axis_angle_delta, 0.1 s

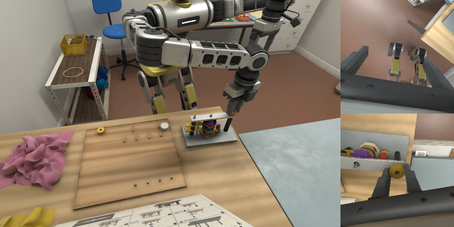R 486 -53 133, 0 0 -100, 10 100 0, 28. L 363 178 256, 0 0 -100, 0 -100 0, 110. Base. Camera 741 -510 571, -59 40 -71, 54 84 2

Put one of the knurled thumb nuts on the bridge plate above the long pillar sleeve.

right position: -0.1 0.0 0.0; rotation: 0.00 0.00 -1.00 24.6; gripper: 0.1
left position: 0.0 0.0 0.0
base: 0.0 0.0 0.0
